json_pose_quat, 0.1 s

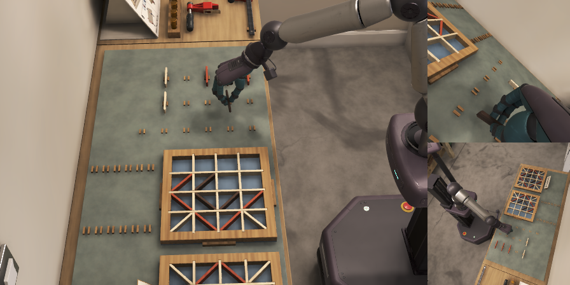R 600 -130 70, 4 -1 -100, 99 10 4, 1, tips 15 40 124, 24 56 125, 6 56 125, -10 40 59, -21 40 53. Base. Camera 658 1020 1254, -1 -64 -77, -100 3 -2
{"arm": {"position": [0.600, -0.130, 0.070], "rotation": [0.019, 0.669, 0.743, 0.009], "gripper": 0.001, "thumb": [0.015, 0.040, 0.124], "index": [0.024, 0.056, 0.125], "middle": [0.006, 0.056, 0.125], "ring": [-0.010, 0.040, 0.059], "little": [-0.021, 0.040, 0.053]}, "base": [0.000, 0.000, 0.000]}

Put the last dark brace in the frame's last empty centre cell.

{"arm": {"position": [0.603, -0.069, 0.072], "rotation": [0.027, 0.608, 0.793, 0.008], "gripper": 0.000, "thumb": [0.017, 0.056, 0.118], "index": [0.023, 0.049, 0.123], "middle": [0.005, 0.048, 0.121], "ring": [-0.010, 0.041, 0.056], "little": [-0.021, 0.041, 0.051]}}
